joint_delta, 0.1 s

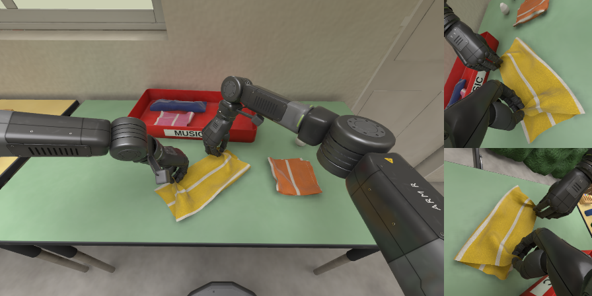R joints 90 7 -86 53 106 -82 -87, 564 6 46, 20 -12 -97, -60 77 -22, 0, tips 16 43 122, 21 58 125, 4 58 126, -13 52 122, -28 53 109. L joints 117 44 -124 118 76 -46 28, 445 149 46, -7 23 -97, -66 72 22, 0, tips 15 -42 123, 21 -56 125, 4 -57 126, -13 -50 122, -27 -52 110. Torso joints 211. Base. Head 0 40. Camera 139 1 517, 68 0 -73, 0 -100 0

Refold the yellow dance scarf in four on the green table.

R499477493464491496491500t500507497i499491497m500496498r500500500l500500500 L490498497477525503471501t502490496i499508497m500506497r500499500l500500500 B500500500
